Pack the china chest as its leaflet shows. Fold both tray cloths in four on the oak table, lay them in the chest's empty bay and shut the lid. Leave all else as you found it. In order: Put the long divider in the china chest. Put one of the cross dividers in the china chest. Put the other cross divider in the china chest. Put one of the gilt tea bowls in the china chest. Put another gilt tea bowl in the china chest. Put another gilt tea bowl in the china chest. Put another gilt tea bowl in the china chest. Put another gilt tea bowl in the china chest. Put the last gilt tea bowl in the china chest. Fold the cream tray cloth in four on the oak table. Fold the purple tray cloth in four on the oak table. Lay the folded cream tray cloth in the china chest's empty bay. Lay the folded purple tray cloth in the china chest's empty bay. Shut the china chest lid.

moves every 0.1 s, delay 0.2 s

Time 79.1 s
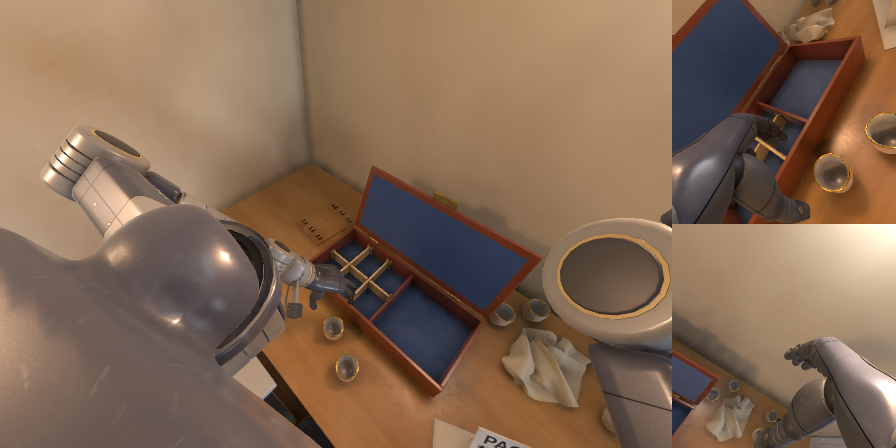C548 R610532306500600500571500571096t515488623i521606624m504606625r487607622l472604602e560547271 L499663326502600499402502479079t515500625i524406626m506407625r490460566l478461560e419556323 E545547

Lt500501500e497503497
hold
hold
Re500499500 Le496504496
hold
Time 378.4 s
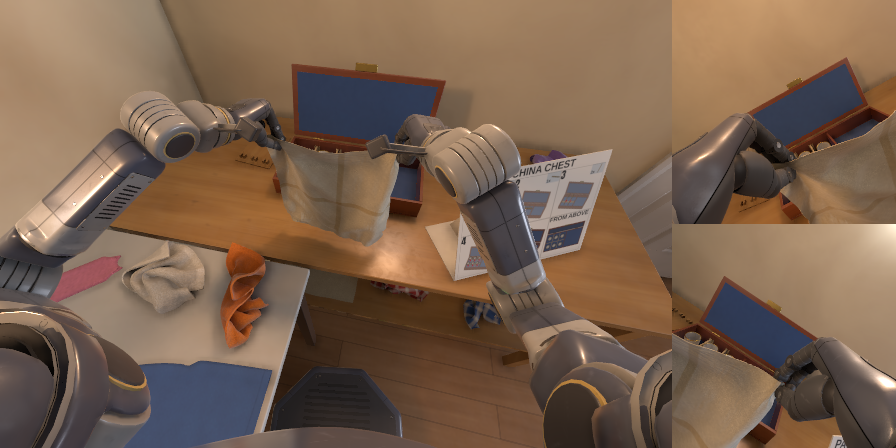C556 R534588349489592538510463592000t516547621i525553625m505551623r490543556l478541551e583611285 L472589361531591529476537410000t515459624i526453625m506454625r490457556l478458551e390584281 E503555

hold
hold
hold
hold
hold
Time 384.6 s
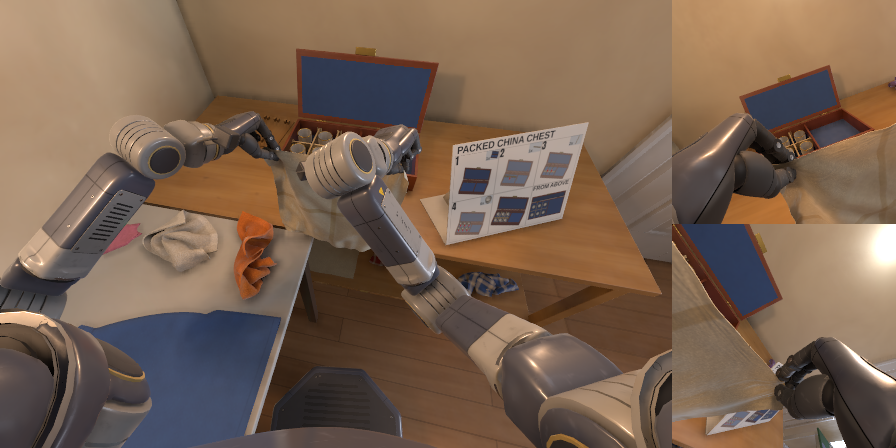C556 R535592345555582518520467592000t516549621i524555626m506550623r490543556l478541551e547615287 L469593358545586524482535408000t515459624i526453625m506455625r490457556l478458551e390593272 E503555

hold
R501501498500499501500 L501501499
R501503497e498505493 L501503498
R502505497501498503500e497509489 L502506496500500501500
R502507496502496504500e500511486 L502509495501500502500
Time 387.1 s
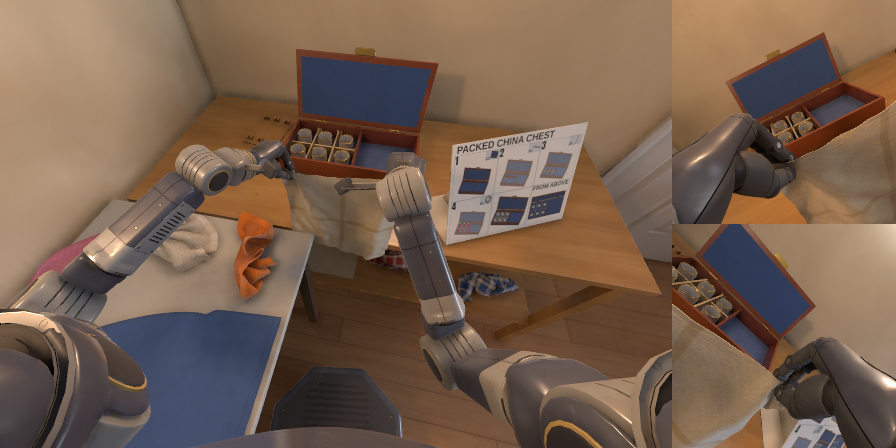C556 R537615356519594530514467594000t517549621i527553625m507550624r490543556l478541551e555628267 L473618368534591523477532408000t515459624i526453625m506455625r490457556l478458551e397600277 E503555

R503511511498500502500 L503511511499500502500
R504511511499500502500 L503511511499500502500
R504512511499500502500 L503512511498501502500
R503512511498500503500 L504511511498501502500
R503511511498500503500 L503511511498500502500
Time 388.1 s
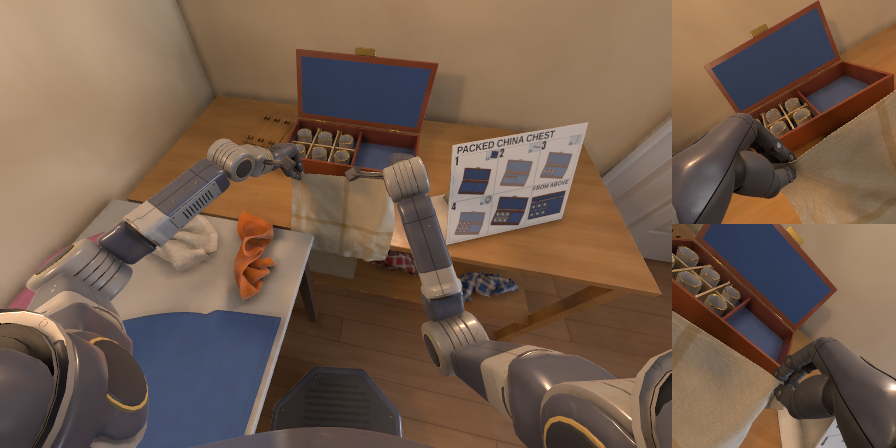C556 R540628369511597522518477596000t517549621i527553625m507550624r490543556l478541551e555626271 L476632382528595515473523407000t515459624i526453625m506454625r490457556l478458551e404597289 E503555

R503511511499500502500 L503511511498500502500
R503511511498500502500 L503511511498500502500e510494513
R503511511498500502500 L503511511499501502500e511494513
R503512511498500502500 L503511512499501501500
R503511511498500502500 L503511511498500501500
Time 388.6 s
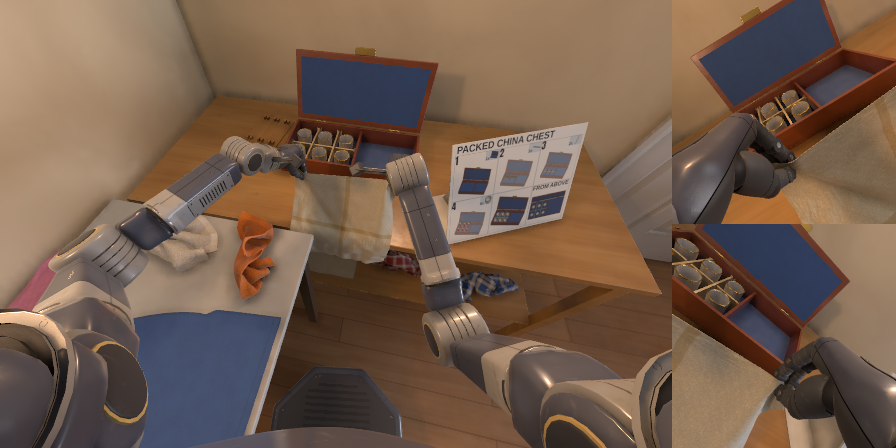C556 R542635376508598518518481596000t517549621i527553625m507550624r490543556l478541551e555625274 L477638389525596511472518406000t515459624i526453625m506454625r490457556l478458551e410594295 E503555

R504511511498500501500 L503511511498500502500
R504511511498500501500 L503511511498501502500
R503512511498500502500 L503511511498501502500
R503511511498500502500 L503511511
R503511511498500502500 L503510511499500501500
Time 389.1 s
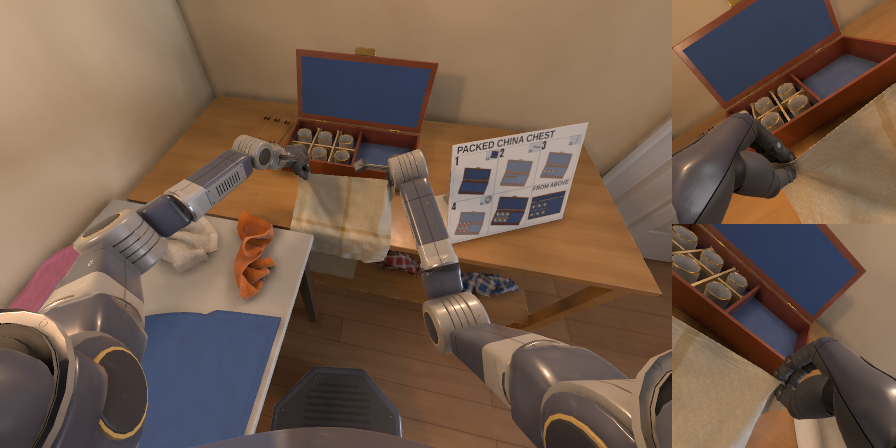C556 R543642383505599513519486597000t517549621i527553625m507550624r490543556l478541551e556622279 L478645395522597506470513406000t515459624i526453625m506454625r490457556l478458551e417593301 E503555

R503510510 L503510509498500502500
R503508508499500501500 L502508508
R502505505 L501505505499500501500
R501502503 L501502502
R500501500 L501501500
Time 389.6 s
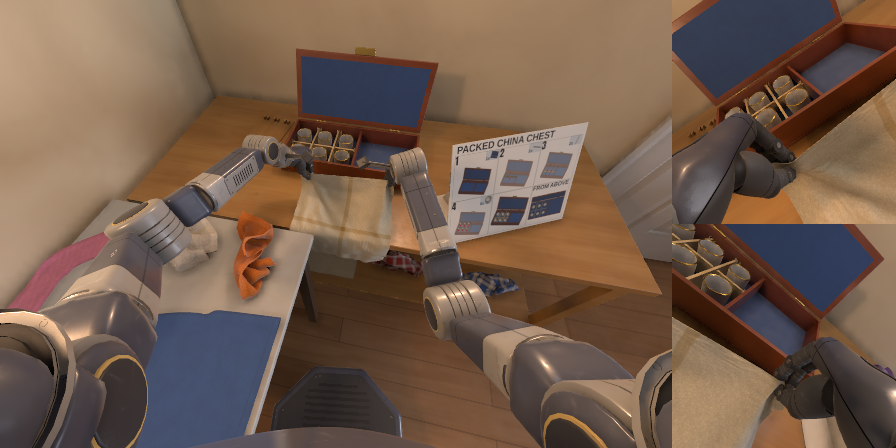C556 R544648389502600509519491598000t517549621i527553625m507550624r490543556l478541551e556619283 L480652401520598503469509405000t515459624i526453625m506454625r490457556l478458551e426592306 E503555

hold
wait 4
L500498498
hold
L500499498
hold
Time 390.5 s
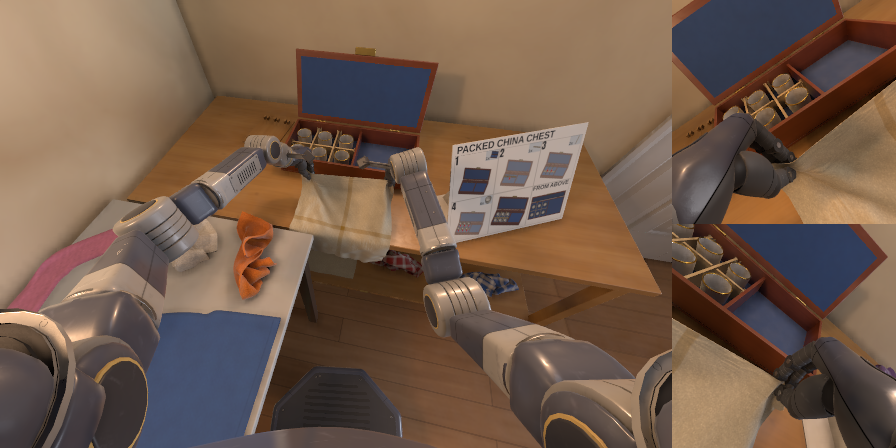C556 R544649390502600509519491598000t517549621i527553625m507550624r490543556l478541551e556618284 L480652402519598503469509405000t515459624i526453625m506454625r490457556l478458551e428592307 E503555

R500499499499501500500
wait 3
R501499499
L500498498
R501497500502500500500 L501496499501500500500
R501494501503500500500 L501494500502500499500
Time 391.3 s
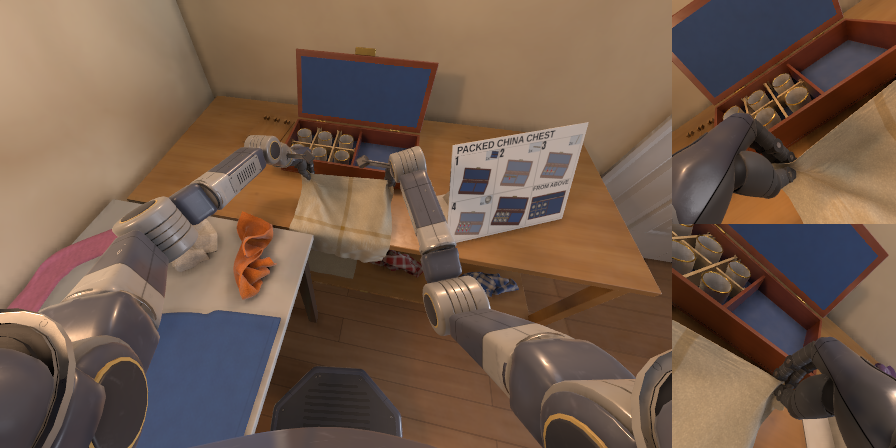C556 R544649390502600508520492598000t517549621i527553625m507550624r490543556l478541551e555618284 L480653402519598503469509405000t515459624i526453625m506454625r490457556l478458551e428592306 E503555

R501491502503500500500 L500491501503499499500
R501488502504500499500 L500489502504499499500
R501487503505500499500 L501487503505499498500
R501488503506500499500 L501487503505499498500e496497500
R501487503506500499500 L502488502505499498500
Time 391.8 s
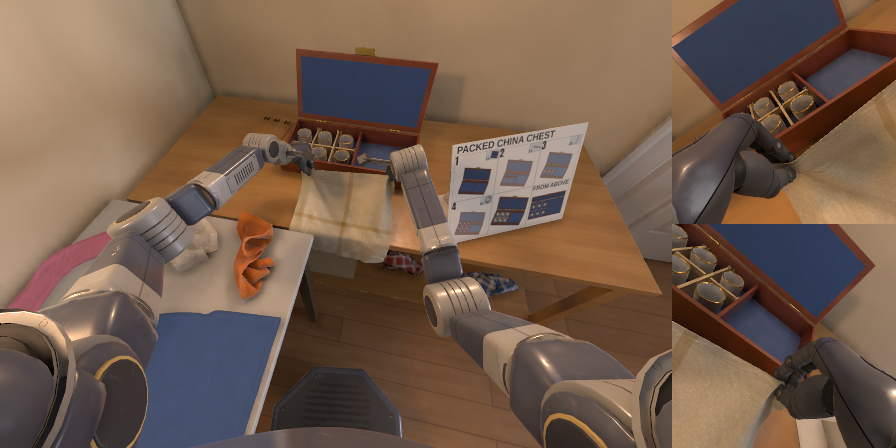C556 R545645391503599514520485597000t517549621i527553625m507550624r490543556l478541551e556618284 L480649404521597508470514406000t515459624i526453625m506454625r490457556l478458551e426592306 E503555

R501487503505500499500 L501487503505499498500
R501487503505500499500 L501487503505499498500
R501487503505500499500 L501488503505499498500
R501488503505500499500 L501488502505500499500
R501489503505500499500 L501490502505500499500
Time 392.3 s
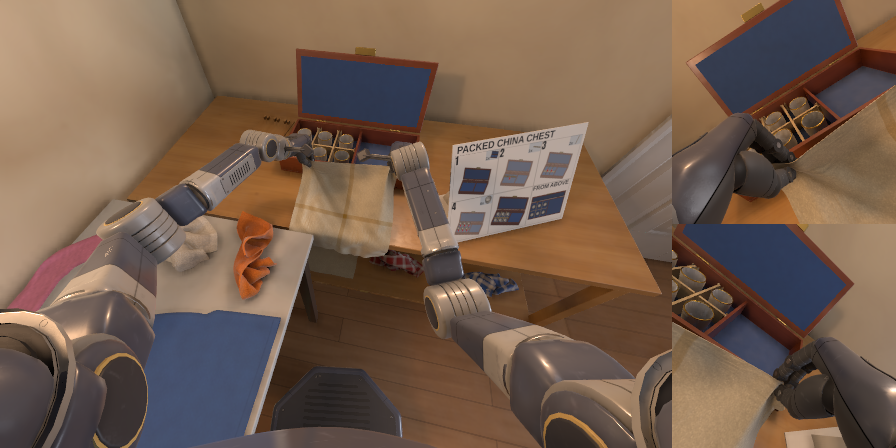C556 R545638394505597524519475595000t517549621i527553625m507550624r490543556l478541551e556619283 L481642407524595518473524407000t515459624i526453625m506455625r490457556l478458551e423591305 E503555

R501492501 L501492501
R501495500502500500500 L501495500502499499500
hold
hold
hold
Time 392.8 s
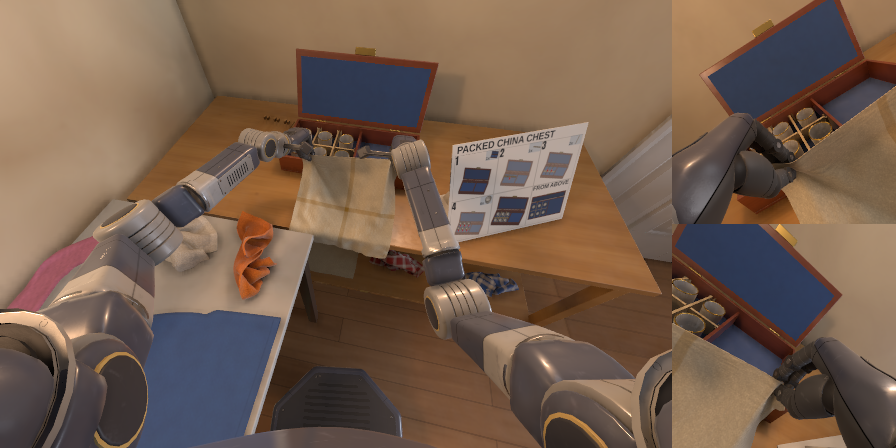C556 R546634396506595530519469593000t517549621i527553625m507550624r490543556l478541551e556619283 L481638409526594524474531408000t515459624i526453625m506455625r490457556l478458551e422592304 E503555

hold
hold
hold
hold
hold
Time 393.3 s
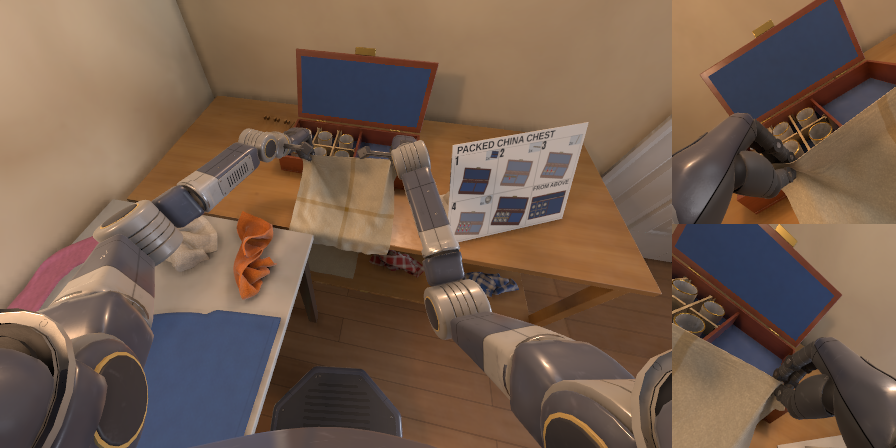C556 R546634396506595530519469593000t517549621i527553625m507550624r490543556l478541551e556619283 L481638409526594524474531408000t515459624i526453625m506455625r490457556l478458551e422592304 E503555

hold
hold
hold
hold
hold
hold
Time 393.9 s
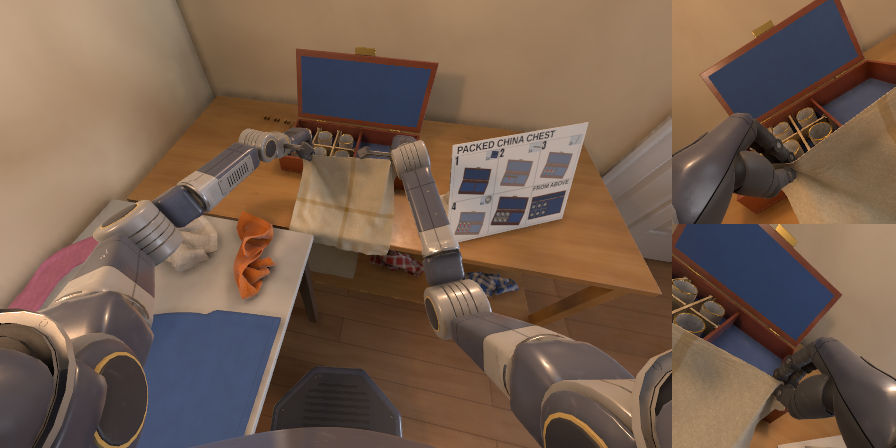C556 R546634396506595530519469593000t517549621i527553625m507550624r490543556l478541551e556619283 L481638409526594524474531408000t515459624i526453625m506455625r490457556l478458551e422592304 E503555

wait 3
R501498501501500500500 L501498500
R501497503502500500500 L501497502502500500500
R502496505503500499500 L501495504503499499500
R502495506504500499500 L501495506504499499500
R502494507505500499500 L502494507505499499500
R502494507505500499500 L502494507505499499500
